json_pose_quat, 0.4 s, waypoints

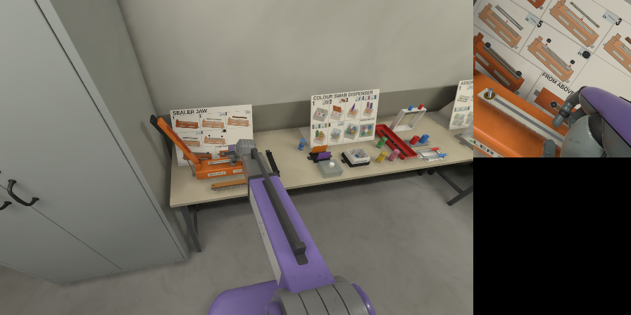R 738 64 77, -1 17 -98, 100 0 -1, 5, tips 18 30 104, 18 66 105, 7 33 74, -8 29 67, -18 30 59. Base. Head -10 47. Camera 35 157 867, 67 -12 -73, -17 -98 0
{"arm": {"position": [0.738, 0.064, 0.077], "rotation": [0.064, -0.703, -0.706, -0.059], "gripper": 0.005, "thumb": [0.018, 0.030, 0.104], "index": [0.018, 0.066, 0.105], "middle": [0.007, 0.033, 0.074], "ring": [-0.008, 0.029, 0.067], "little": [-0.018, 0.030, 0.059]}, "base": [0.000, 0.000, 0.000], "head": [-0.175, 0.822]}

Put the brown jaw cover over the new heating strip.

{"arm": {"position": [0.738, 0.064, 0.121], "rotation": [0.001, -0.705, -0.709, -0.003], "gripper": 0.013, "thumb": [0.017, 0.025, 0.104], "index": [0.018, 0.071, 0.106], "middle": [0.007, 0.036, 0.086], "ring": [-0.008, 0.030, 0.076], "little": [-0.018, 0.032, 0.066]}}
